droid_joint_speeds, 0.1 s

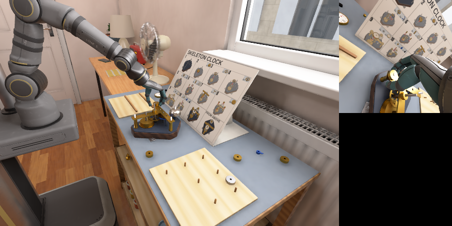R joints 15 15 -13 112 31 20 -39, 492 -176 88, -2 -1 -100, 97 -23 -1, 29, tips 13 18 105, 20 60 105, 5 60 105. Torso joints 450. Base. Camera 222 -797 428, 42 76 -50, 88 -48 1

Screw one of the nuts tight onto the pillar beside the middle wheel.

[0.69, 0.55, 0.40, -0.79, 0.21, 1.47, -1.97, 0.63, 0.000, 0.000, 0.000, 0.000, 0.000, 0.000, 0.000, 0.000, 0.000, 0.001, 0.000, 0.000, 0.00]
